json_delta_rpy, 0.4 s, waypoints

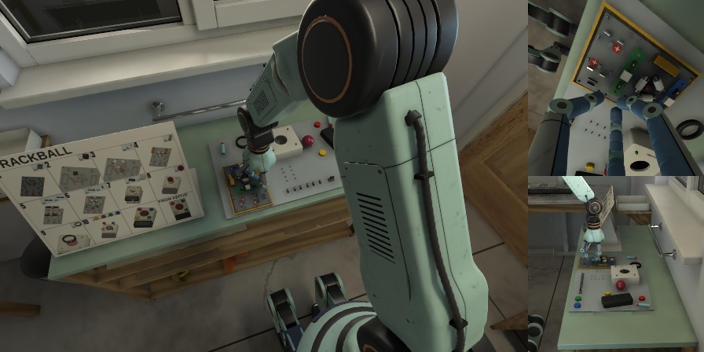R 440 81 57, -1 0 -100, 100 1 -1, 16, tips 0 -28 147, 9 5 147, -9 5 146. Base. Head -17 57. Camera 46 190 698, 52 -16 -84, -30 -95 0

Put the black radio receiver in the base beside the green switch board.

{"arm": {"position": {"x": -28.3, "y": -157.8, "z": 0.0}, "rotation": {"roll": 0.1, "pitch": 0.0, "yaw": -0.3}, "grip": 0.12, "thumb": {"thumb_x": 0.0, "thumb_y": 0.1, "thumb_z": 0.0}, "index": {"index_x": -0.3, "index_y": 0.0, "index_z": -0.5}, "middle": {"middle_x": -0.2, "middle_y": 0.0, "middle_z": 0.0}}}
